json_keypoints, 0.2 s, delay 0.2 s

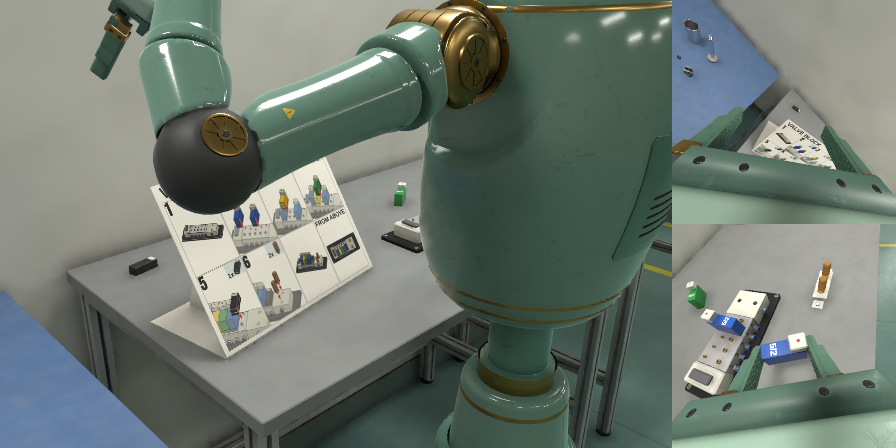R 270 -324 81, 29 -70 -65, -92 -39 1, 57. L 361 423 511, 72 2 -69, 35 -87 35, 110. Base. Camera -398 892 624, 61 -69 -38, -75 -66 0
{"right": {"points": [234.9, -240.1, 159.4, 305.4, -309.3, 81.2, 234.2, -339.4, 81.7]}, "left": {"points": [274.8, 421.2, 594.0, 384.1, 366.9, 533.1, 338.0, 479.8, 488.2]}, "base": [0.0, 0.0, 0.000]}

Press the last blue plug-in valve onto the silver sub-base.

{"right": {"points": [235.3, -238.5, 227.9, 301.0, -310.5, 150.2, 238.8, -336.5, 150.9]}, "left": {"points": [275.0, 421.3, 593.9, 384.3, 367.0, 533.0, 338.2, 479.9, 488.1]}, "base": [0.1, 0.2, 0.000]}
